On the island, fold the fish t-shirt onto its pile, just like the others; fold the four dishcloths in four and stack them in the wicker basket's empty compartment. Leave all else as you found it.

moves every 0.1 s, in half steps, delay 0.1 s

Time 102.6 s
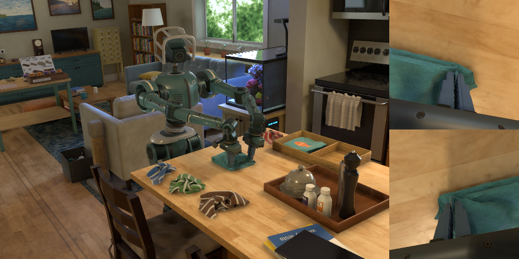C519 R533704688502599516440488579006e466638714 L562704709485599503558512419004e558639781

hold
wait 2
R500500500
hold
R502504498 L502504498
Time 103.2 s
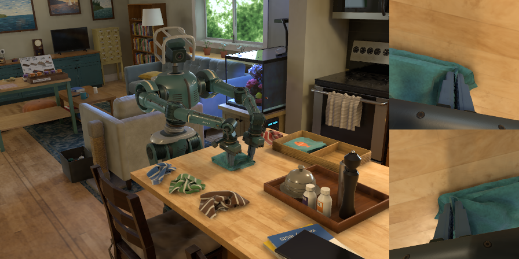C519 R533704688502599515440489579006e466638714 L562704709485599503558511419004e559639781

R505510495498500500500 L506510497498500498500
R503510495498500498500 L506510497
R502504500
hold
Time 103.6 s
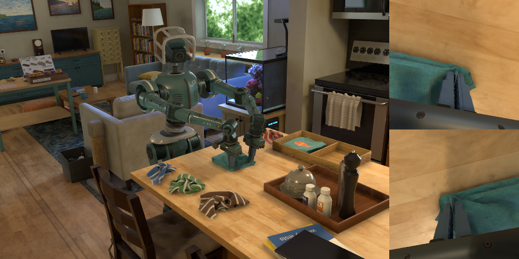C519 R534705688502599514440490579006e467638714 L563705709485599502558510419004e558640781

hold
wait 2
R503500495498500500516 L501500496500500498518
R505500493498500498500 L503500493498500498500
L503502495
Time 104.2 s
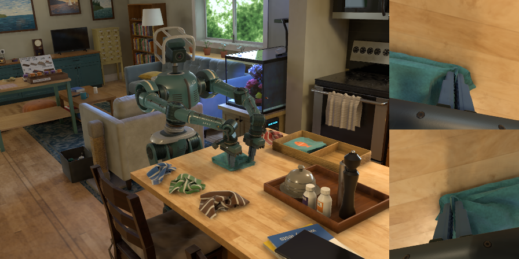C519 R534705687502599514440491579016e468639715 L563705708486599502558509419010e558640780

hold
hold
hold
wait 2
R506500491493502495500 L506498491493498495500
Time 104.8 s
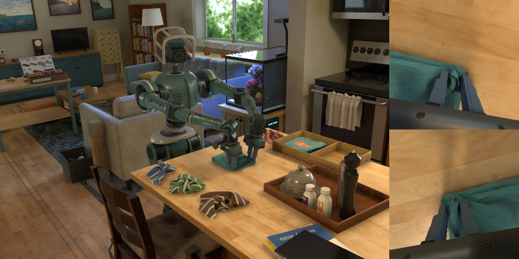C519 R534705687503599513440491579022e468639715 L563705708486599501558509419022e557640780

R515498481488502492500 L513496481488498490500
R516498478488502490500 L516496477486498491500
R516498478488502490500 L516498477486498491500
R516498477486502491500 L516498478486498491500e507488503
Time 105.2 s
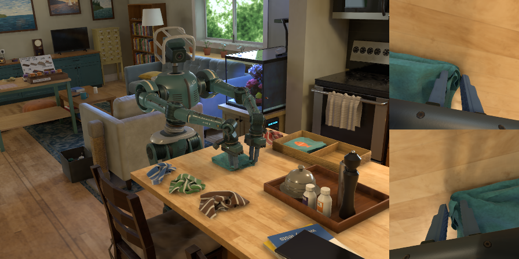C519 R538705682510599504441502581022e466638714 L567705703493599491559497420022e559639781

R516494478486502491500 L515496481488498490500e507490505
R509480486488502492500e483478485 L512482487488500492500e513482506
R502464491491502494500 L507466493491500494500e521474514
R499450494493500493500 L507452496493498495500
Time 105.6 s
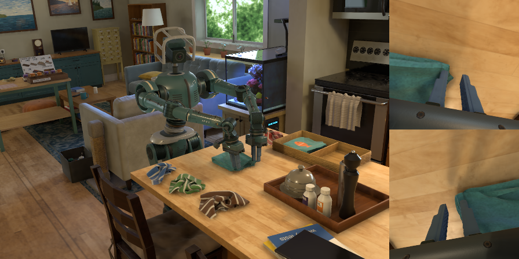C519 R540700679516599495443514581022e463633711 L569700700500598483559486421022e562635783

R493454497495500495500 L503458504493496497500
R471454508498506498500 L490458522496486501500
R443454523505510503500 L474458546499474504500
R430450528507510505500 L468456557502468508500
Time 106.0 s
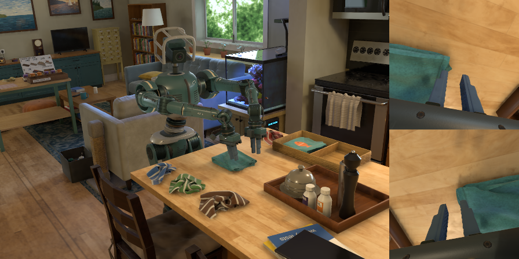C519 R534690681517598493446515583022e453626706 L567691705502598480568484428022e570627790

R429450530507510505500e427456480 L468458557502468510500e533456544
R430452530507510503500e427460484 L468460557502468510500
R430454530507510505500e429466490 L468460557504468509500
R428454528507510505500e434466495 L468460557504466509500
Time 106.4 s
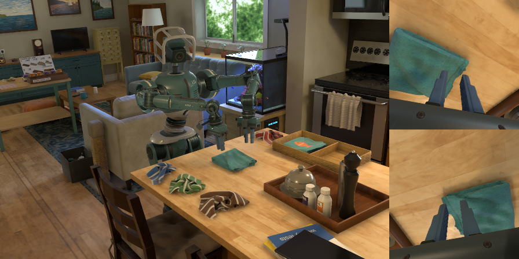C519 R518680688515599496452510587022e437617703 L560682718500598481584490447022e576618800

R428454528509510504500 L468460555502466508500
R430454530509510504500 L468460557502468508500
R430452530507510505500 L468460557502468510500
R429452530507510507500 L468460557502468510500
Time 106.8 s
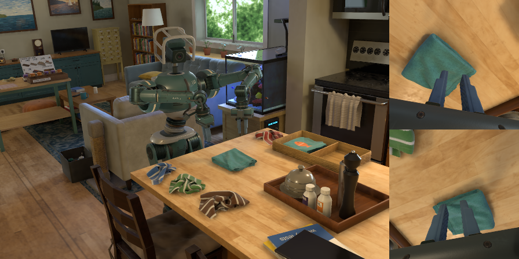C519 R503669694512599501459504591022e422611703 L553673731499598482595496470022e580611810

R434456527507510505500 L471462551504470507500e505466536
R460474516505506503500 L483478530503480506500
R487492505 L494494509
hold
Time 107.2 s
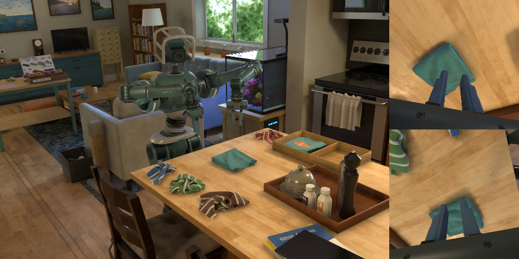C519 R493663698510599503464501593022e413610704 L548668738498598483599500485022e581607815

hold
hold
hold
L491512494500512490530
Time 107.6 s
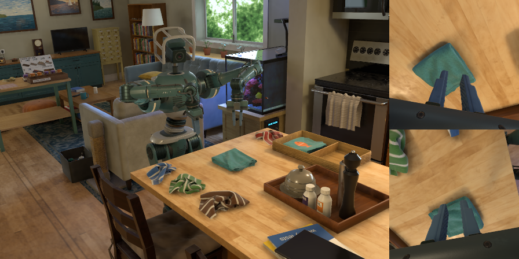C519 R494663698510599504463500593022e414610704 L548668738497598483599500485022e581607814

L480524490498522480500
L473528487497524476500
L475528487497524476500
L477528488500524478500
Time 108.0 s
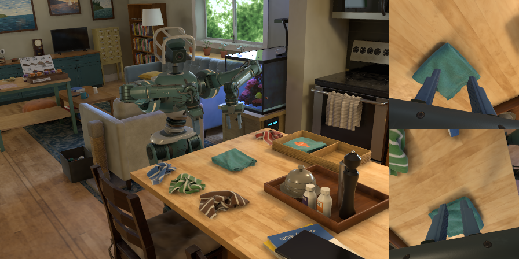C519 R494663698510599504463500593022e414610704 L544674735511598481593483468052e577606807

L475526489500524478500
L475526487497522476500
L475526487497522476500
L473526487498524478500
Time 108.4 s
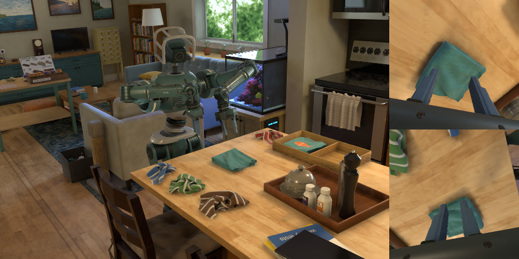C519 R494663698510599504463500593022e414610704 L539680732525594477582467453052e571605799

L475528487500524478500
L475526487500524478500e462496463
L475526487497524476500
L473524487497524476500
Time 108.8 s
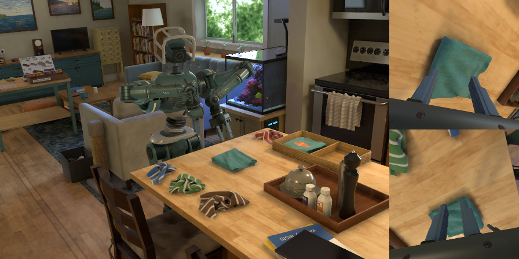C519 R494663698510599504463500593022e414610704 L533686729537588471564453439052e562605791

L475526487498522478500
L484532489500514488500
L493540493
L497542496
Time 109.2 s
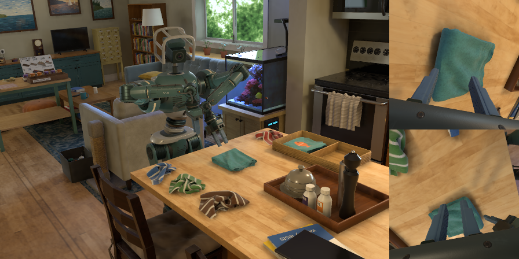C519 R494663698510599504463500593022e414610704 L530693727542584466552447433052e557608784

L499542496
L497542494
L497540496e489520486
L500524498
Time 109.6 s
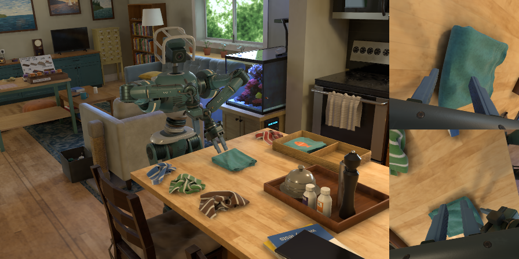C519 R494663698510599504463500593022e414610704 L530702726542584466552447433052e555614781

hold
hold
hold
L503506493502500502500
L506514491505500505500
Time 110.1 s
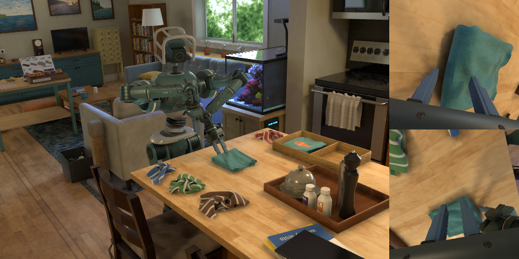C519 R494663698510599504463500593022e414610704 L530703726542584467552447433052e555615781

L508516490507500507500
L508514490507500505500
L506512491
hold
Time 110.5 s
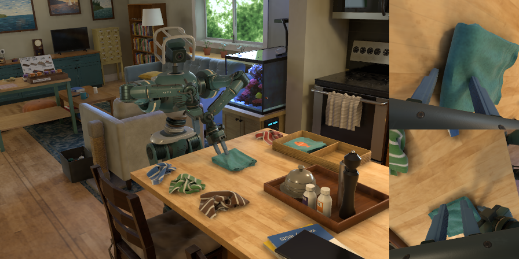C519 R494663698510599503463500593022e414610704 L530705724538588471554453430052e556617781

hold
L505516493503500504492
L505520493505500505500
L506516491500498502492
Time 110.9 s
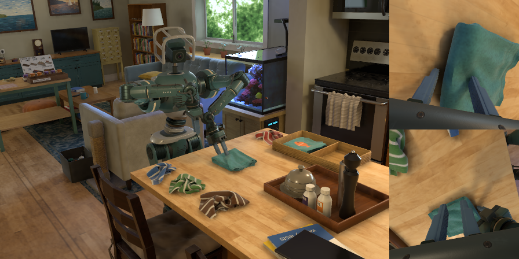C519 R494663698510599503463500593022e414610704 L530706725535590474555458428045e557618781

L508514490498498500491
hold
hold
hold
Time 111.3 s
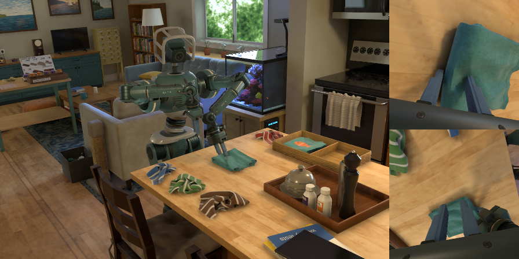C519 R494663698510599503463500593022e414610704 L530707725534591476556460428037e557618782

hold
L505514493500498498493
L503516495502498500500
L502516498502500502493
L500518500503500504500
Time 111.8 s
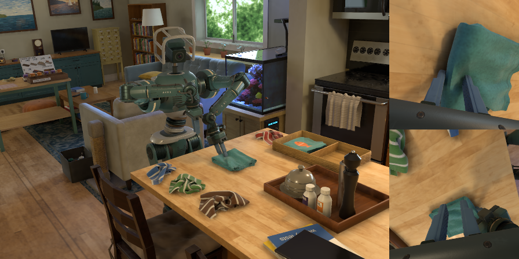C519 R494663698510599503463500593022e414610704 L530707725533592478557462427026e557619781

L504516497500498502493
hold
L507512493498500498493
hold
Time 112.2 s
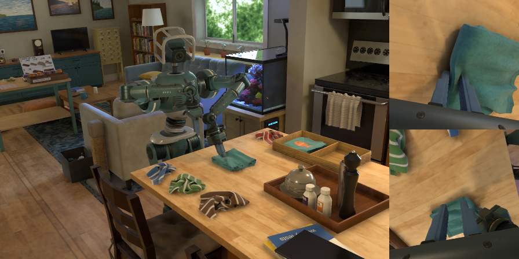C519 R494663698510599503463500593022e414610704 L529708726531593479558464427014e558620782

L505510493498498498496
hold
L503508495500500498497
hold
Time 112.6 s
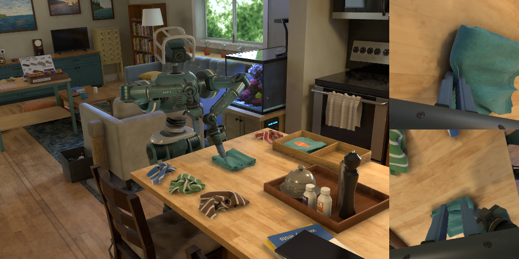C519 R494663698510599503463500593022e414610704 L530708725532592478558463427005e558620781

hold
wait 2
L504494497
L504480497500500502500
L500472500502500502500
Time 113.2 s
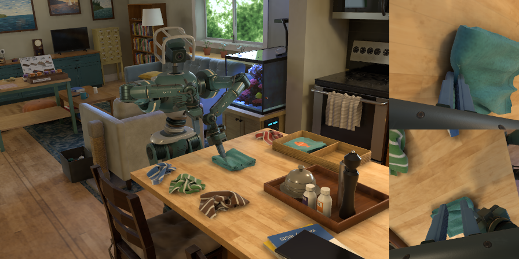C519 R494663698510599504463500593022e414610704 L530707725532592478557463427005e558619782

L500468502502500502492
L500466502502500502500
L502466500502500502500
L503466495505500503500e499478506
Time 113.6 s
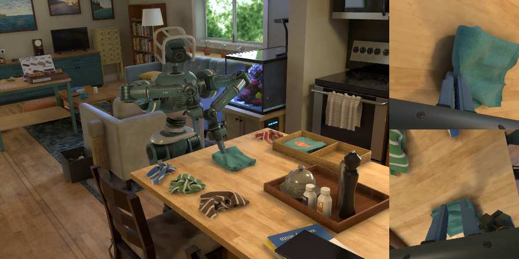C519 R494663698510599504463500593022e414610704 L530700725531593480558465426004e559615784

L508460490507500503500
L510458488507500503500
L512460487505500505500
R500500500 L512460489505500505500
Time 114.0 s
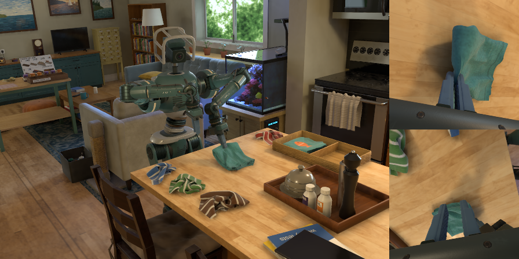C519 R494663698510599504463500593022e414610704 L532691723528595484559470425004e560611785

L510458490505500503500
L510458488505500503500
L510460488505500503500
L514466487507498503500
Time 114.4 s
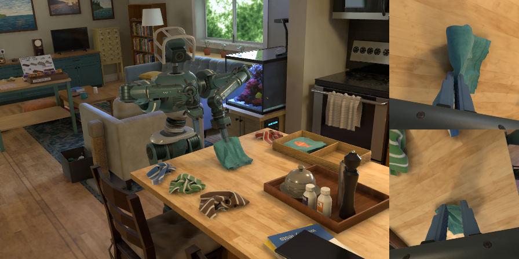C519 R494663698510599504463500593022e414610704 L534682720525596488560475424004e560609787

L515468485507498505500
L515470483505500505500
L515470483505500503500
L515472485507500503500
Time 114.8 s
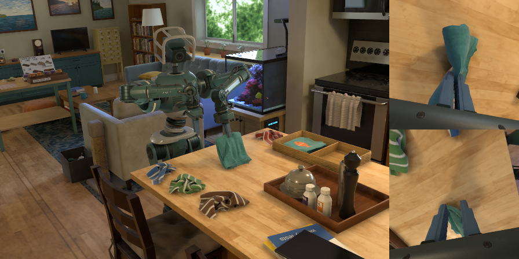C519 R494663698510599504463500593022e414610704 L537675717521597492561480423004e559609786

L517472482507500503500e489496496
L517470482505500505500e486494493
L515468485505500505500e486494493
L515470485505500503500
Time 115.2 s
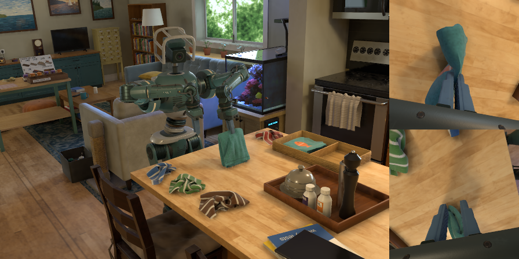C519 R494663698510599504463500593022e414610704 L541668713518598496561486422004e556608784

L515470485505500503500
L514468489507502503500
L513466495507502503500
L512464500505502503500
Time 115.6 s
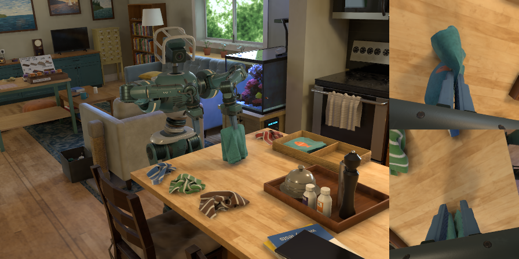C519 R494663698510599504463500593022e414610704 L544661710515599501561491421004e553608782

L512462500505504503500
L512464500505504503500
L510466500505502503500
L506480499
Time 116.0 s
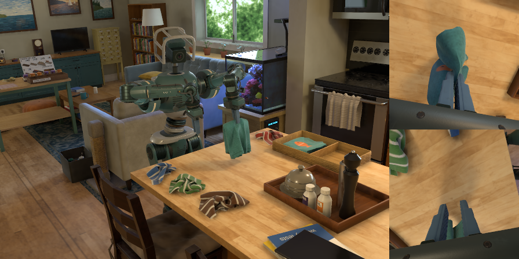C519 R494663698510599504463500593022e414610704 L546652710513599504559495420004e551606782

L502494500
hold
hold
L500500500500500502500
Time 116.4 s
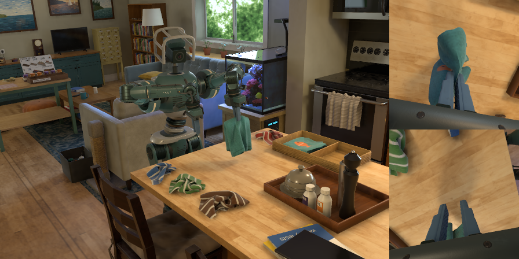C519 R494663698510599504463500593022e414610704 L547651710512599504559496419004e550606781

hold
hold
hold
hold
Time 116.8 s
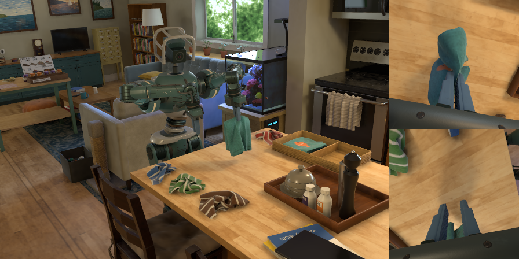C519 R494663698510599504463500593022e414610704 L547651710512599504559497419004e550606781

hold
hold
hold
hold
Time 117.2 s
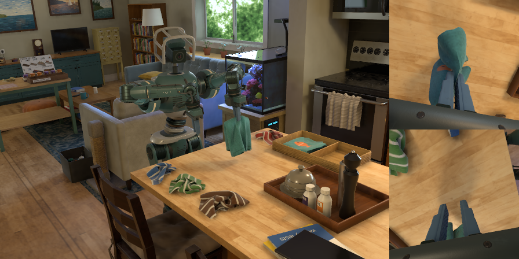C519 R494663698510599504463500593022e414610704 L547651710512599504559497419004e550606781

hold
hold
hold
hold
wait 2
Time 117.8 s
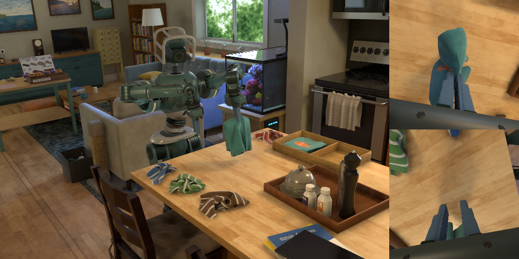C519 R494663698510599504463500593022e414610704 L547651710512599504559497419004e550606781

hold
hold
hold
L502500500
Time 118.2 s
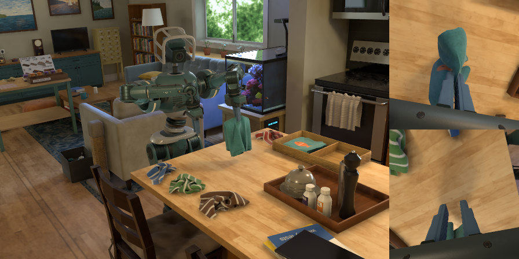C519 R494663698510599504463500593022e414610704 L547651710512599504559497419004e550606781

B500501498
L504500501500498500500 B499502496
L504500501 B498503495
L506500501500498500500 B498504494
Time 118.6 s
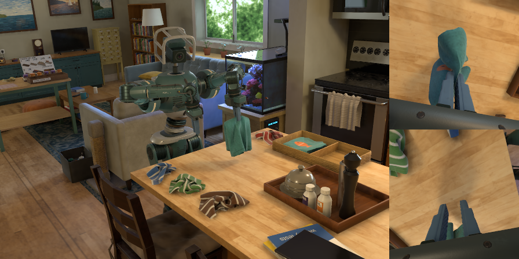C519 R493663698510599504464500593022e413610705 L547651710512599504559497419004e550606781

L506500501500496500500 B498505492
L509500502 B498506491
L511500502500496500500 B498506490
L511498502500494500500 B497507488
